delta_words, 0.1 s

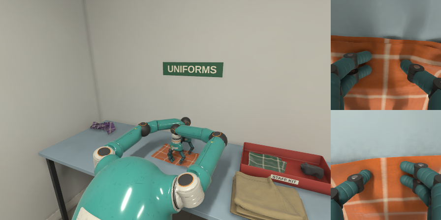R 56 718 1055, 1 100 1, -85 0 52, 42, tips 0 -31 146, 12 28 146, -12 29 146. L 130 718 1170, 1 100 0, 85 -1 -52, 42, tips 0 30 146, 12 -29 146, -12 -29 146. Base. Camera 735, -1 32 95, 100 3 0

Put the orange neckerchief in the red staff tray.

R right 1 down 2 tipaway 0 open 1t500500500i500501500m500501500 L down 4 tipaway 0t500500500i500500501m500500501 B500500500
